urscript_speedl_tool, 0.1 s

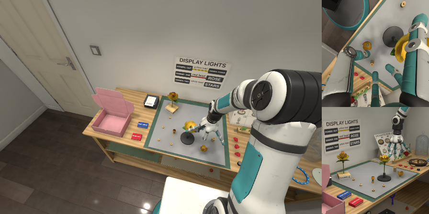R 282 738 429, 0 100 1, 40 -1 92, 55, tips 0 -34 146, 109 -36 132, 21 29 146, -21 29 146, -113 -37 129. Base. Camera 937, 0 75 66, 100 0 0

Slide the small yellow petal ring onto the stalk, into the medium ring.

speedl(in_tool([-0.085, -0.061, 0.197, 0.02, 0.03, -0.36]), a=5)
rq_move(163)
set_thumb([0.000, -0.016, 0.004])
set_index([0.010, -0.003, -0.012])
set_middle([0.009, 0.009, 0.011])
set_ring([0.000, 0.000, 0.000])
set_little([0.000, 0.000, 0.000])
set_base([0.000, 0.000, 0.00])
